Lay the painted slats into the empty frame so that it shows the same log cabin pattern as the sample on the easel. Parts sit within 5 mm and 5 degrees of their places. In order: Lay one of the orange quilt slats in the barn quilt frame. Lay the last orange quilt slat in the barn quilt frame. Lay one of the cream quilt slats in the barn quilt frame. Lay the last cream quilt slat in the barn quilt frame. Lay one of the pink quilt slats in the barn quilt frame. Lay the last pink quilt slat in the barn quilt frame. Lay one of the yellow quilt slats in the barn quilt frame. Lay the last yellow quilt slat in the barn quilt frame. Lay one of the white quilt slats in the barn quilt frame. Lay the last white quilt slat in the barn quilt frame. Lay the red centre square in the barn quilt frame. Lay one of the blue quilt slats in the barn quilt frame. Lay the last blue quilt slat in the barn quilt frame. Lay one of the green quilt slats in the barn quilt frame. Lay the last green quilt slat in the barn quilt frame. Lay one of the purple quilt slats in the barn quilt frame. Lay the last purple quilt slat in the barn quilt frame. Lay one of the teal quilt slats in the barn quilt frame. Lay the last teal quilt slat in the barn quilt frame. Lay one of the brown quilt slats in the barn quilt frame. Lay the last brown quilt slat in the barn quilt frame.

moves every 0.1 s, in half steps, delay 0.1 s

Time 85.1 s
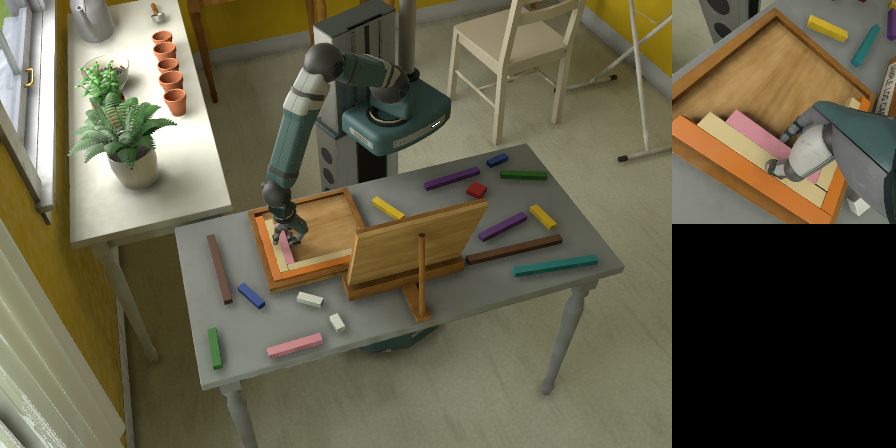C546 R439852579451587499585548524020t516523625i515572625m506544572e477724611

Ri500498500
Rm500500501
Rt500499500i500498500
R503500500
R507498502
R506492500
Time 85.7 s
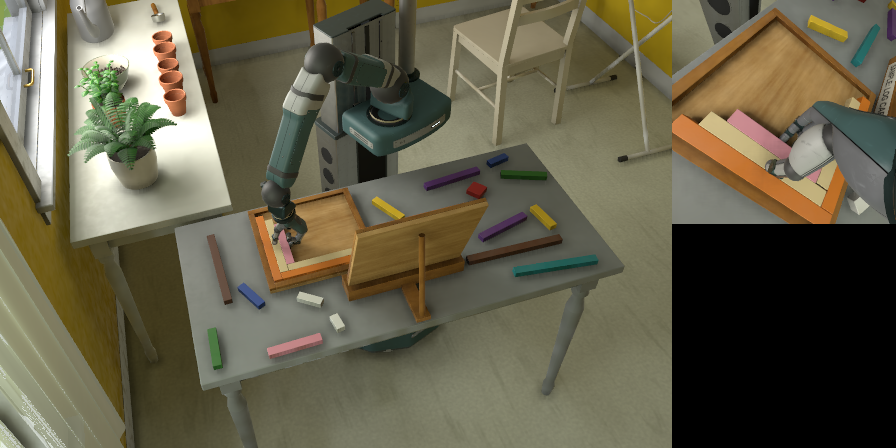C546 R440852579451587499585548524020t516522625i515572626m506543574e478724611

R503484500500498500500
R501472499i500501500
R502460493499502501500
R506452473495512507500
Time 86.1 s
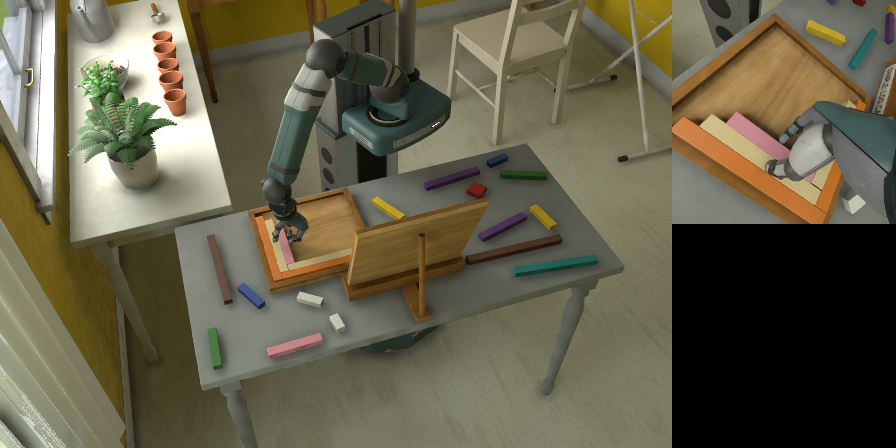C546 R440847579451587499584548524020t515522625i515572626m506543574e480720613

R509450447492522512500
R512462411486536518500
R516478386478548520500
R517492372471556518500
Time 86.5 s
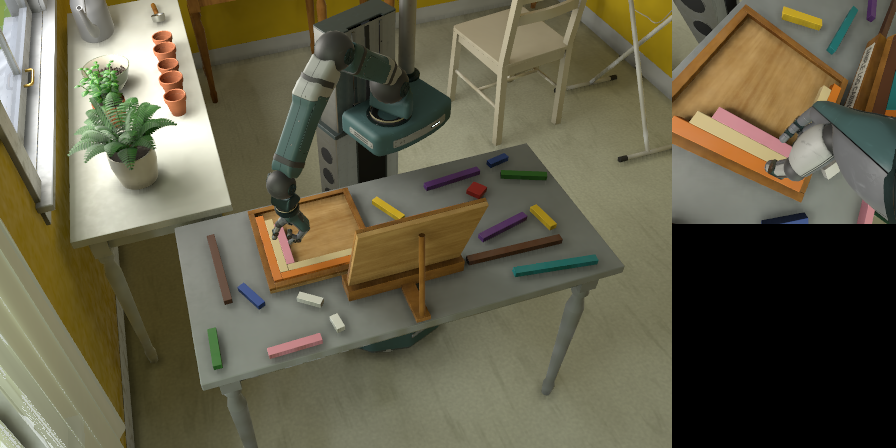C546 R442838564442581503581558502021t516522625i515572626m506543574e487718610

R516498368467560514500
R515502366463562509500
R516506365460564503500
R518512366458564498500
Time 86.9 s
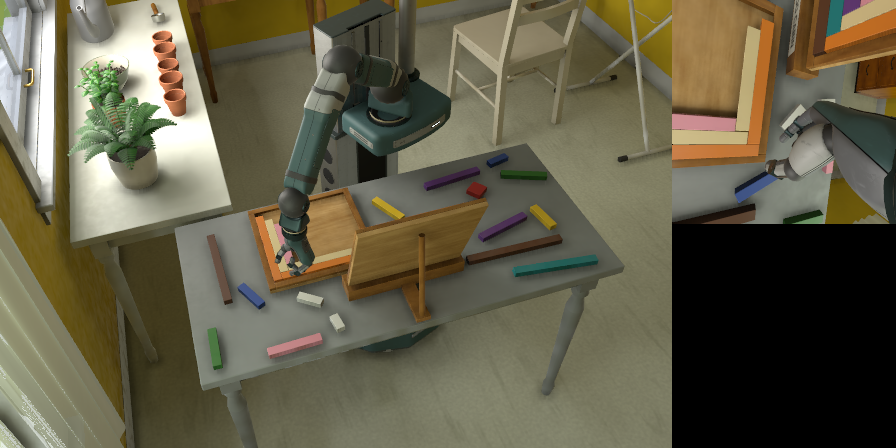C546 R445837536438578512565559452021t516522625i515572626m506543574e490726601

R516518368455562495500
R516526371452560489500
R516532376454558485500
R513532400461546484500
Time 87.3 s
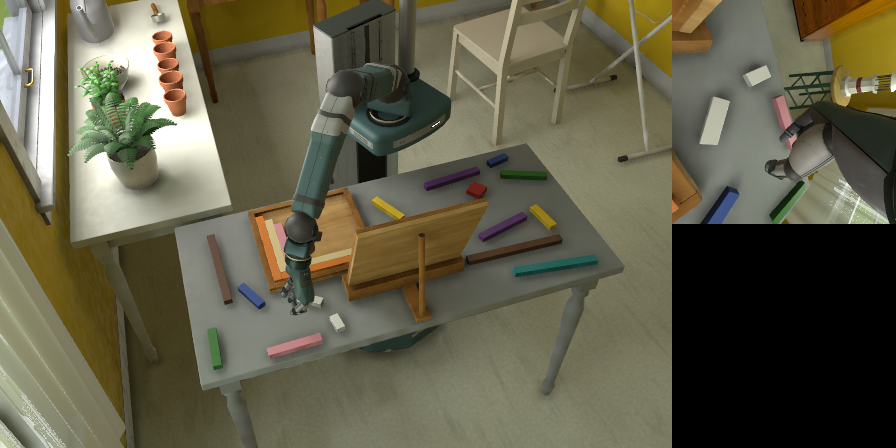C546 R449842508451586513535533412021t515522625i515572626m506543574e491740591

R510530427470532487500
R507528459481518493500
R504530486
R501536499
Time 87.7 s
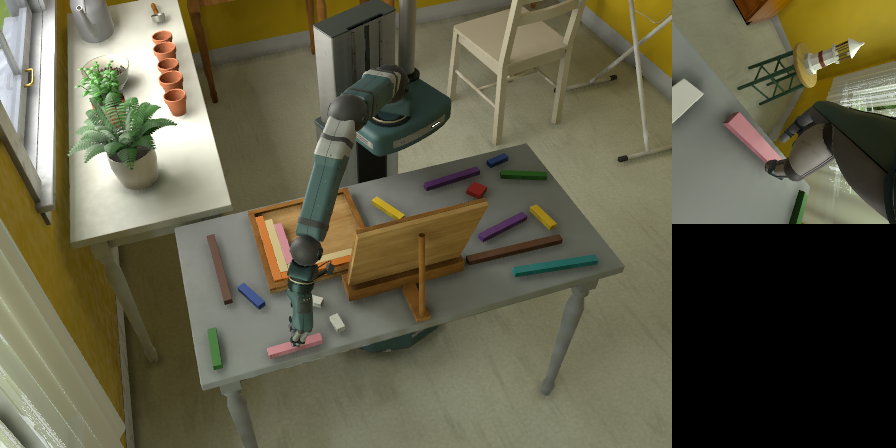C546 R450848494460592507517514402021t515522625i515572626m506543574e491749587

R501542501
R500538500
R500530500
hold
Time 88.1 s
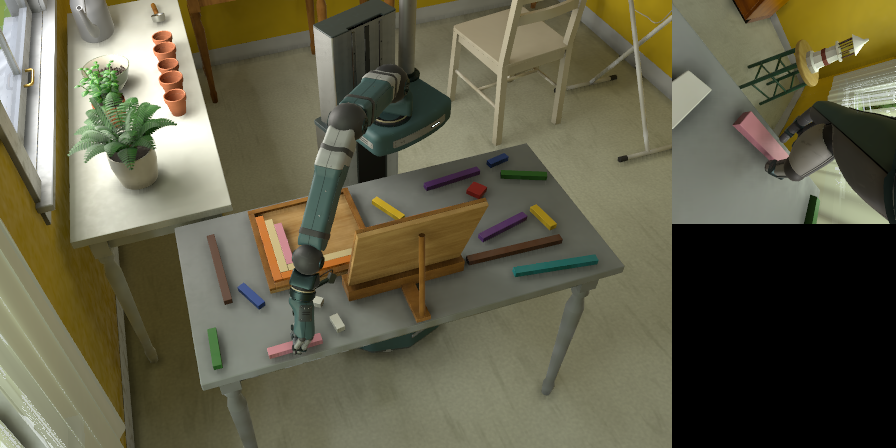C546 R451857494460591506517514402021t515522625i515572626m506543574e490754586

R500504500
hold
hold
Rt500506500i500495500
hold
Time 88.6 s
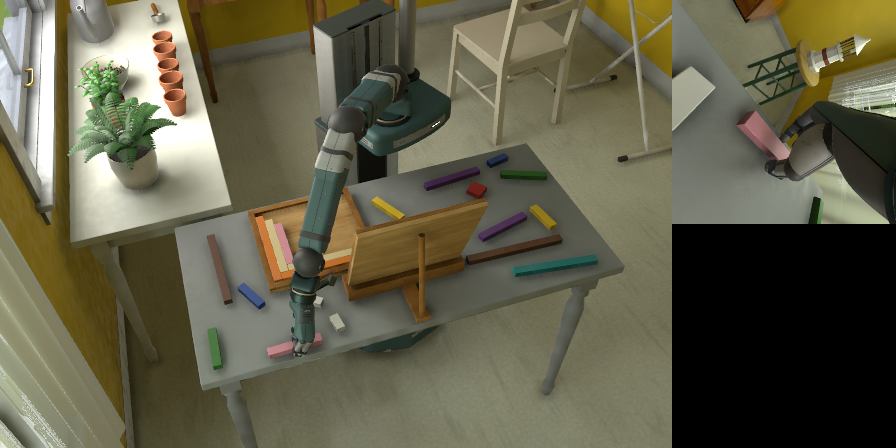C546 R451858494460591506517513402020t515522625i515572625m506543574e490754586

Rt500506500i500495500
Rt499505500i500494500
Rt499505500i500494500
Rt499505500i500494500
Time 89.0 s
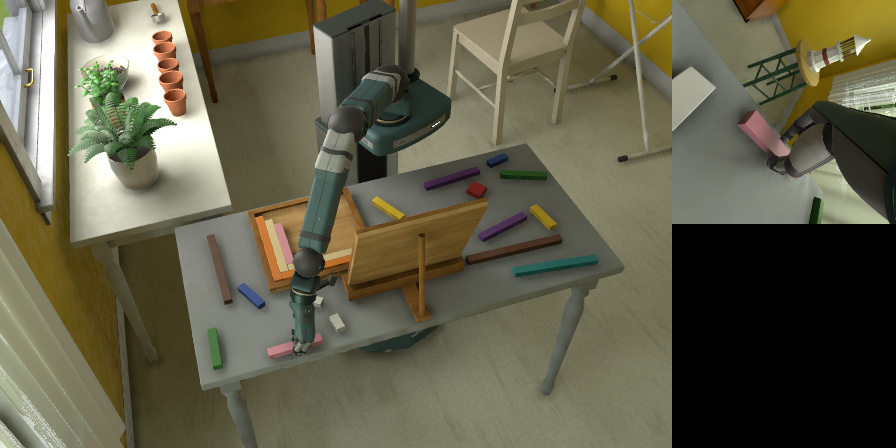C546 R451858494460591506517513402011t515529625i515567626m506543574e490754586

Rt501503499i501496499
Rt501507497i501492497m500500498
Rt501512496i502487496m500500497
Rt501513496i502487496
R499496501t501509498i502492498m500500497
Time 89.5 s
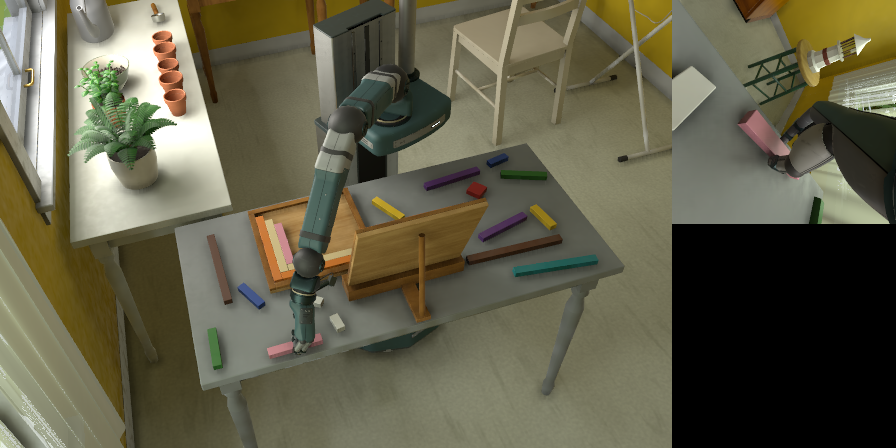C546 R451858494460591506517514402009t515530624i515565625m506544573e490754586

R500490500t501505499i501495499m500500497
R500478500501502499500m500500497
R501464504500508494500m500500497
R499456514502526482500m500500497
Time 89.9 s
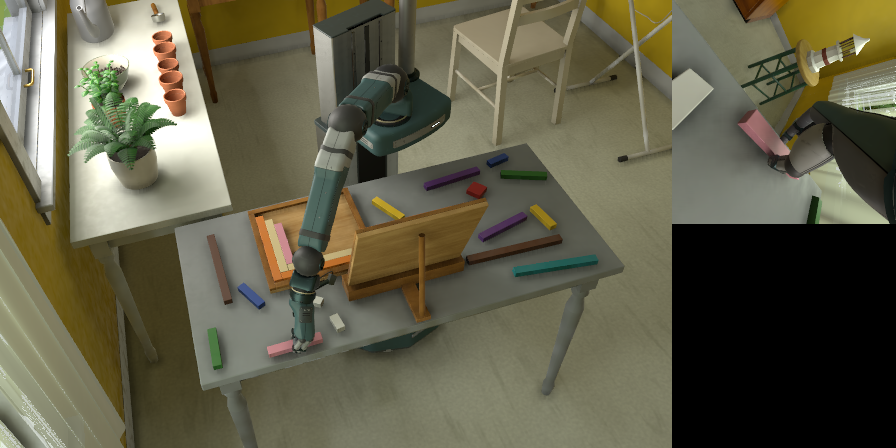C546 R451854494461592507516514402009t516530624i515565625m506544569e491751587

R497454527505550466500
R496456541504570456500
R498462552507580454500t500506498i501494498m500501498
R501468564508584455500t500508498i501492498
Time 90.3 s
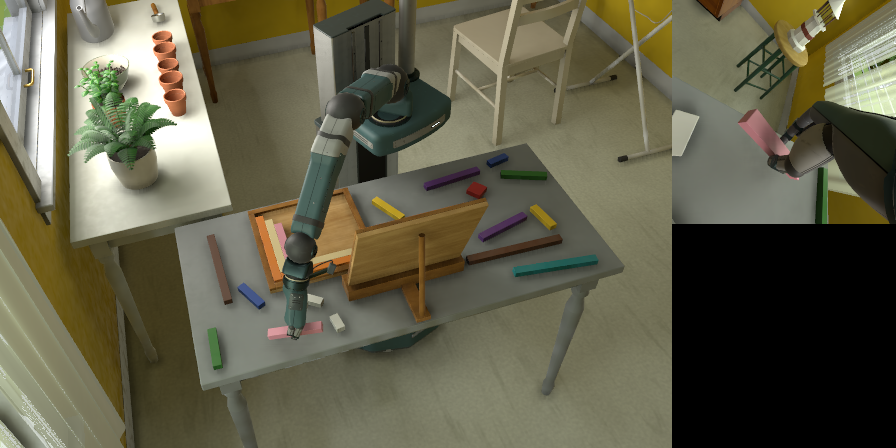C546 R451845502492598519479517404009t516530624i515565625m506544566e489743591

R503472572511588458500t500509498i501491498m500501498
R505474581512590460500t501510497i501490497m500500498
R507478593515590465500t501511497i501488497m500500498
R511482603517590468500t501512496i502487496
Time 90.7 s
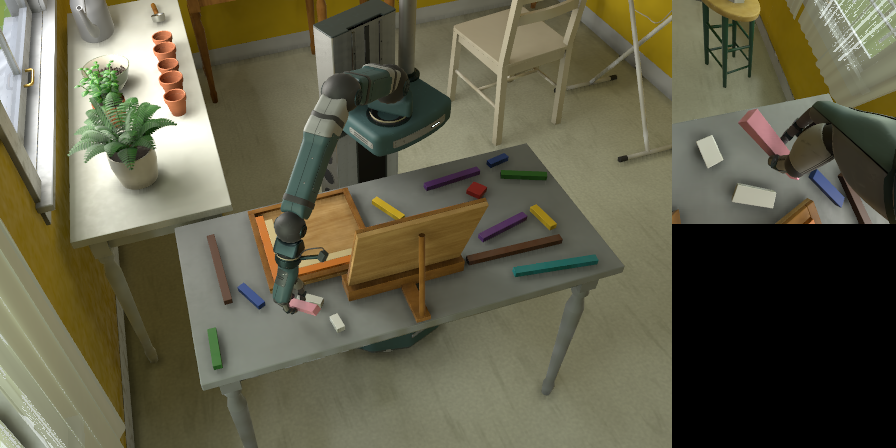C546 R454839518536592516431538438009t516531624i515565625m506545564e487731598

R513486611520592471500t501512497
R516492614523592474500
R518498613525592477500
R519504609528592480500
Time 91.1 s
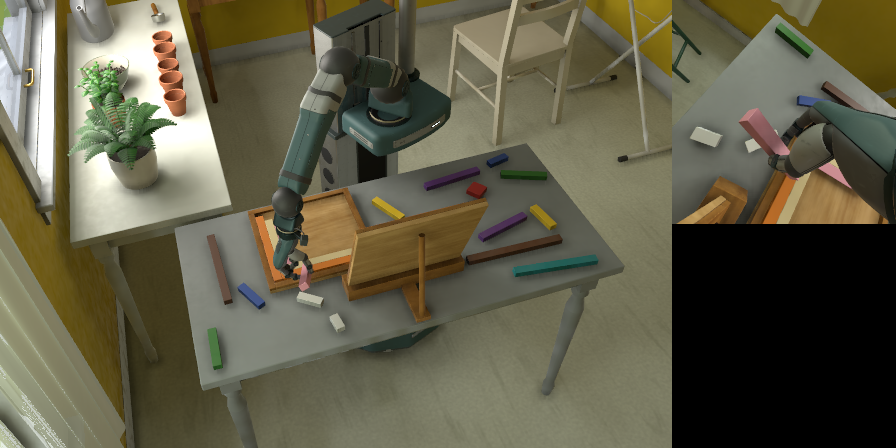C546 R458836541558581494419558501009t516531624i515565625m506545563e487720608

R520512603531590486500
R520518595533590489500
R521522583537590494500
R519524569536580498500
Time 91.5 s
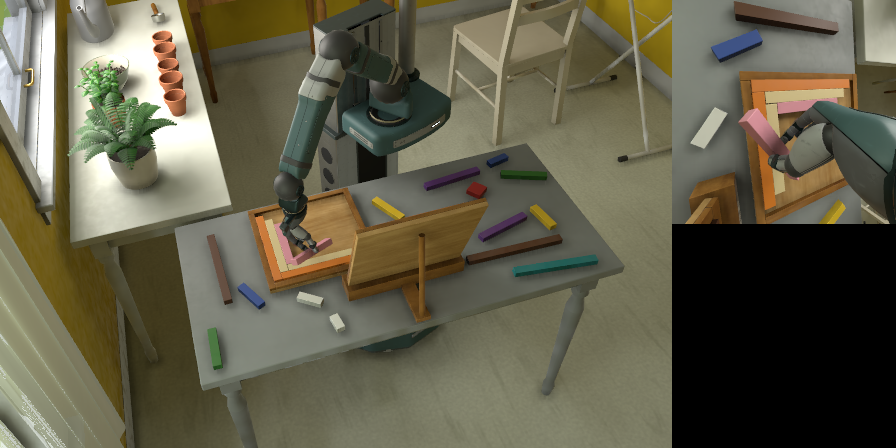C546 R462839563553580472448557563009t516531624i515565625m506545563e487716613

R517524552531564499500
R513518529523540501500
R506508510511518501500t501510497i501489497
R504502502503504500500t501508498i501491498
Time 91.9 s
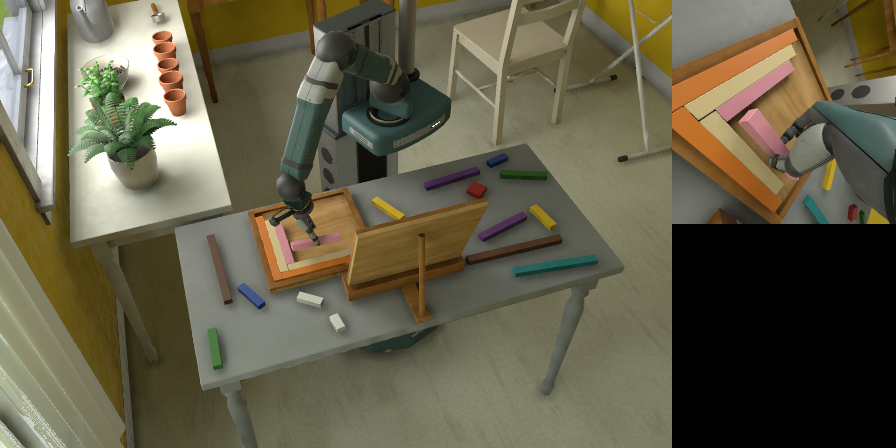C546 R464843572541586468479543588009t516531624i515565625m506545563e486718612

Rt501504499i501495499
Rt500504499m500500501
R501504499500498500500m500500502
R501512499
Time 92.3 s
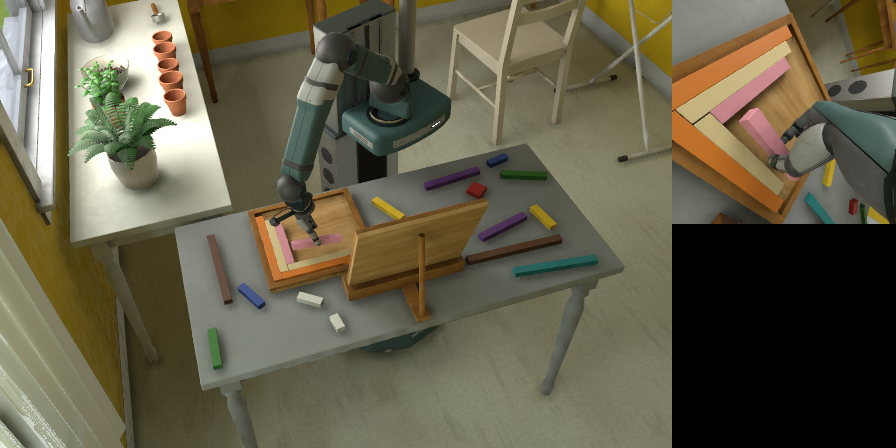C546 R464843572540586469480542589010t516530624i516565626m506545563e486718612

R503524497500498500500m500500502
R503536497t500504499
R500536500i500495499m500500502
R497530500
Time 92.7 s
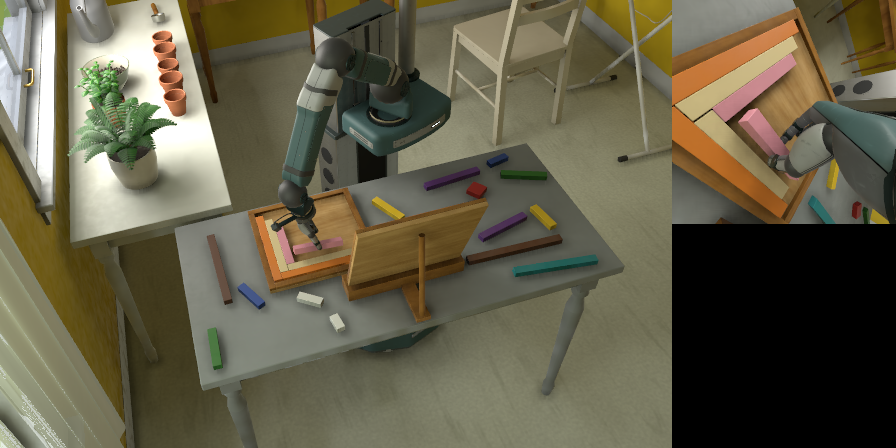C546 R465849572540586469479542589010t516530624i516565626m506544565e484722608

R494520500
R496510498499500501500
R497502500
hold
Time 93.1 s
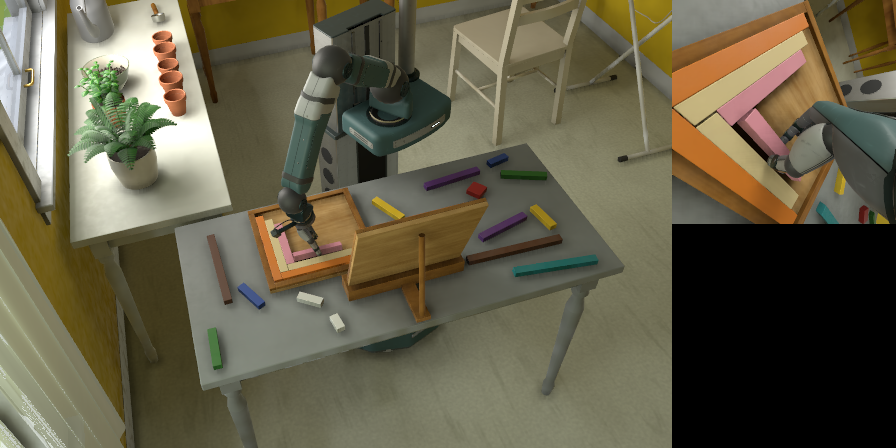C546 R464853572540586468479542588010t516530624i515565626m507544566e483724607

hold
hold
Rt500502500i500498500
R500498500t500501500i500499500
Rt500498500i500502500
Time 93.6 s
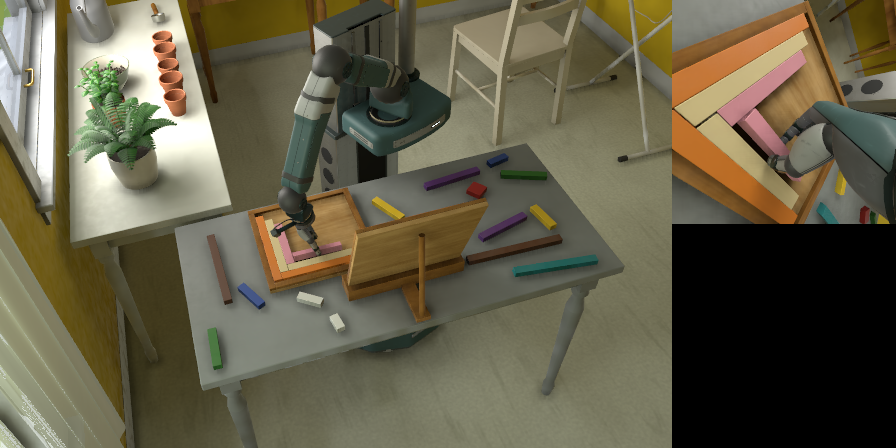C546 R464853572540586468479542588010t516529624i515565626m507544566e483724608

R501498499t500496500i500504500
R502500493t500494500i500506500m500500502
R503500489t500494500m500498504
R504500486t499497500i500503500m500499505
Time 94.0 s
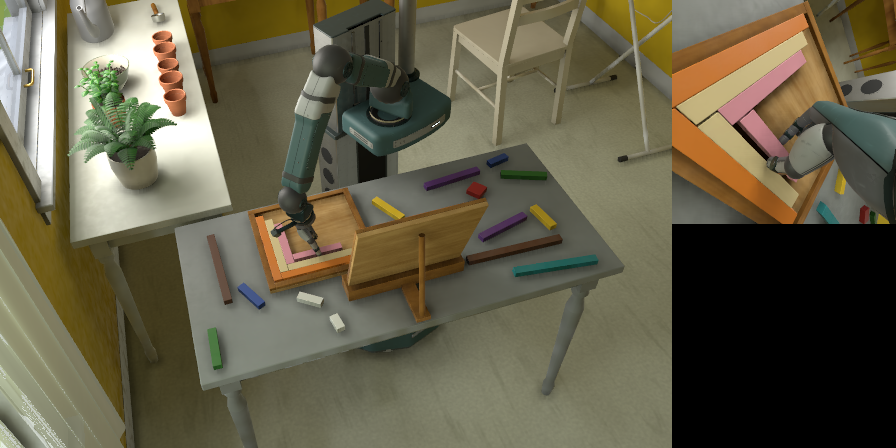C546 R464853571540586469479542588017t516525624i515570626m507544567e483724607

R502502485501500501500m500500505
R502502487m500500502
R502502490m500500502
Rm500500502
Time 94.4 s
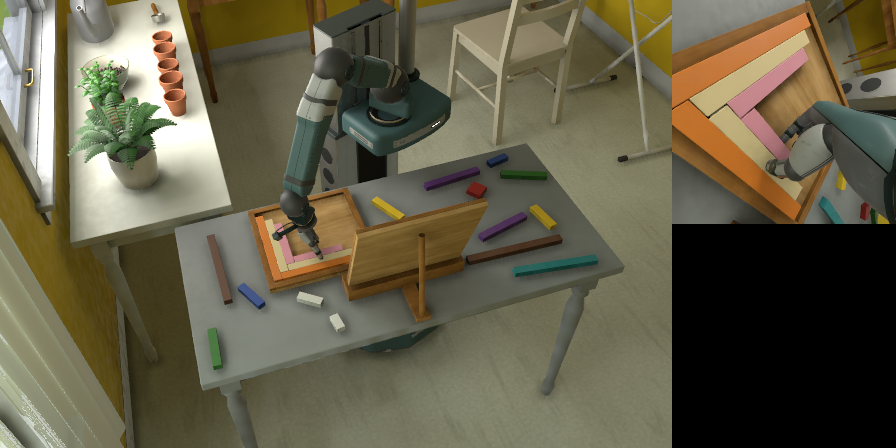C546 R465852568540587469479541589019t515523624i515572626m507543572e484725606

Ri501499499
hold
Ri501498499
Rt500499500
R496500504
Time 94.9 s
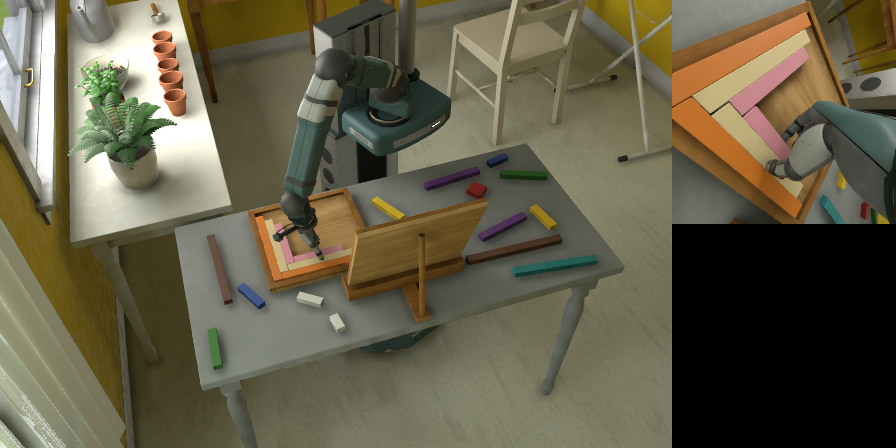C546 R465852568540587469479541589020t515523624i515573625m507543574e484725605

R495498507500502500500
R497492505i500499501
R500484503
R501470501499496499500
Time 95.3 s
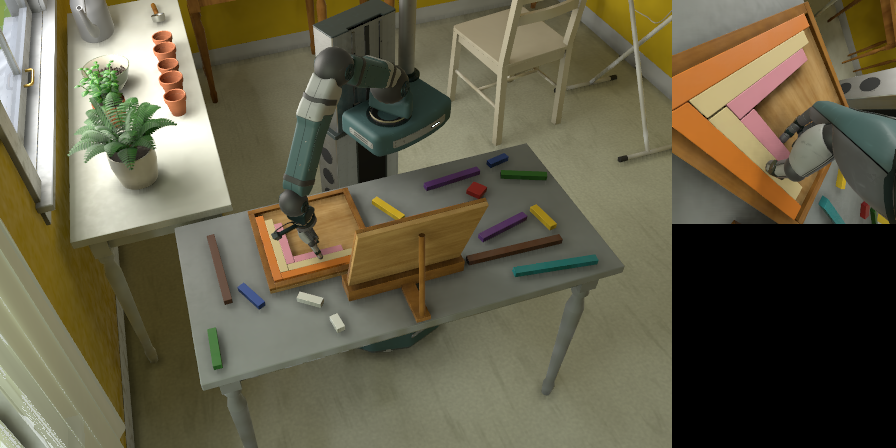C546 R464851569539587469480541589020t515522624i516572625m507543574e484723607

R503458503497490497500
R509452513495470488500
R516454524493446480500
R521468530489428472500
